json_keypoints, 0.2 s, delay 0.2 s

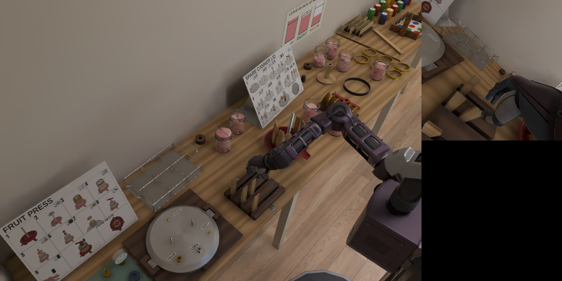R 541 -29 166, 0 0 -100, 100 -9 0, 20, tips 13 23 104, 20 56 106, 5 56 105, -8 34 56, -18 33 50. Base. Camera 105 755 1331, 44 -51 -74, -76 -65 0
{"arm": {"points": [541.1, -28.9, 286.0, 520.6, -27.2, 166.0, 560.8, -30.8, 165.9], "thumb": [12.9, 22.9, 104.4], "index": [20.2, 55.9, 105.5], "middle": [5.3, 55.8, 105.2], "ring": [-8.0, 33.5, 55.8], "little": [-18.1, 33.2, 49.5]}, "base": [0.0, 0.0, 0.000]}

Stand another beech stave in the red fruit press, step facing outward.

{"arm": {"points": [541.2, -28.5, 259.9, 520.5, -26.9, 140.0, 561.0, -30.5, 139.9], "thumb": [12.9, 23.0, 104.4], "index": [20.3, 56.4, 105.6], "middle": [5.2, 56.1, 105.4], "ring": [-8.0, 33.8, 55.3], "little": [-17.3, 32.7, 50.4]}, "base": [0.1, -0.1, 0.000]}
